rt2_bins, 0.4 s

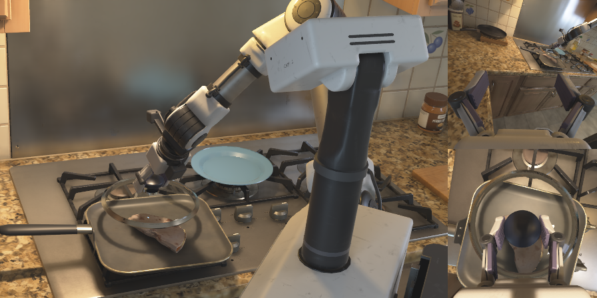R 517 -453 148, 46 -30 -84, -55 -83 0, 50. L 513 364 299, 41 -91 -7, -86 -41 30, 96. Camera -75 816 930, 29 -85 -44, -93 -37 9

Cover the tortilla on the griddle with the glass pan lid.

0 109 147 97 128 129 134 148 128 129 128 128 128 128 0
